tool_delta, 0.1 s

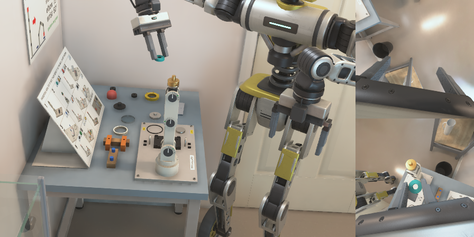R -16 527 1257, 32 85 -42, -81 2 -58, 30. L 336 583 906, 0 100 0, 84 0 -55, 110. Base. Camera 936, 4 51 86, 100 -8 0

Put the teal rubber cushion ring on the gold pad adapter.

R508500513502504494488 L500500500 B500500500
